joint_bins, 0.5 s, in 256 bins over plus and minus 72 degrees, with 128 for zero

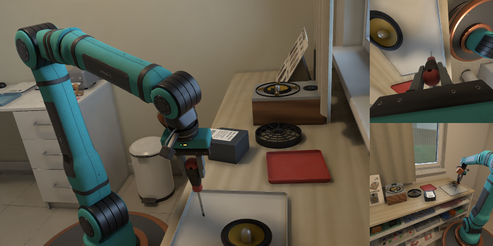R joints 24 -14 118 11 82 -119, 463 -135 172, -1 21 -98, -100 -5 0, 32. Camera 740 -870 641, -33 86 -39, 94 30 -13

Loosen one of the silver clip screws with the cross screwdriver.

105 125 124 119 129 156 50
